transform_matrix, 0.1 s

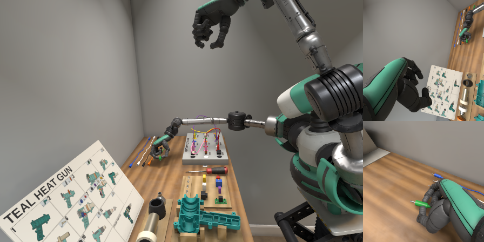R 717 -261 38, -8 49 -87, 99 15 -1, 1, tips 18 34 106, 18 57 108, 7 44 67, -10 41 60, -21 40 54. L 480 133 561, 34 20 -92, -72 68 -12, 13, tips 17 -27 107, 17 -66 107, 6 -44 75, -10 -40 66, -21 -39 59. Base. Camera 496 760 536, 9 -96 -27, -100 -8 -5
right matrix: -0.123 0.989 -0.078 0.717 0.860 0.146 0.489 -0.261 0.495 -0.007 -0.869 0.038; gripper: 0.001; thumb: 0.018 0.034 0.106; index: 0.018 0.057 0.108; middle: 0.007 0.044 0.067; ring: -0.010 0.041 0.060; little: -0.021 0.040 0.054
left matrix: -0.602 -0.724 0.337 0.480 -0.705 0.680 0.202 0.133 -0.375 -0.116 -0.919 0.561; gripper: 0.013; thumb: 0.017 -0.027 0.107; index: 0.017 -0.066 0.107; middle: 0.006 -0.044 0.075; ring: -0.010 -0.040 0.066; little: -0.021 -0.039 0.059
base: 0.000 0.000 0.000

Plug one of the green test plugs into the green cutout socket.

right matrix: -0.142 0.987 -0.079 0.713 0.872 0.163 0.461 -0.248 0.468 -0.004 -0.884 0.056; gripper: 0.000; thumb: 0.018 0.036 0.105; index: 0.019 0.053 0.106; middle: 0.007 0.045 0.066; little: -0.021 0.041 0.053
left matrix: -0.602 -0.724 0.337 0.480 -0.705 0.680 0.202 0.133 -0.375 -0.117 -0.920 0.561; index: 0.017 -0.067 0.107; middle: 0.006 -0.043 0.075
